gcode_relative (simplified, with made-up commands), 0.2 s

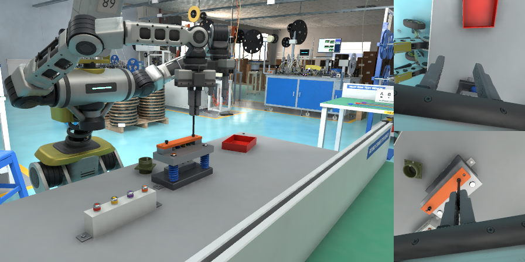R 459 88 991, 0 0 -100, 53 85 0, 5. L 375 310 1022, 0 0 -100, 100 0 0, 50. Base. Camera 1033 -564 1143, -63 74 -24, 75 66 2

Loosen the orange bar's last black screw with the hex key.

T1 G91 G1 X0.8 Y1.4 Z0.1 A0.0 B0.3 C25.7 S0.0
